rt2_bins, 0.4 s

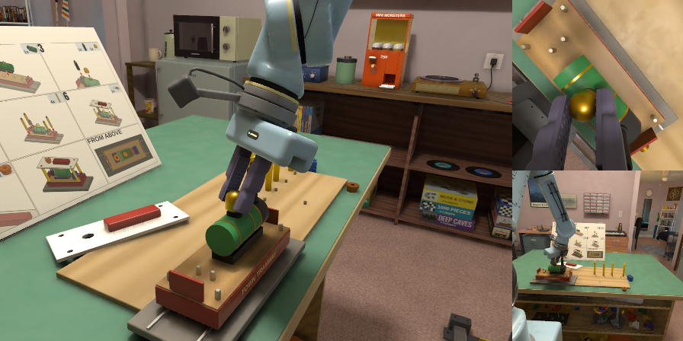R 517 16 119, 20 36 -91, 87 -49 0, 20. Camera 326 352 295, 40 -84 -36, -89 -45 4

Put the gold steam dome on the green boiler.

0 128 128 133 128 128 128 214
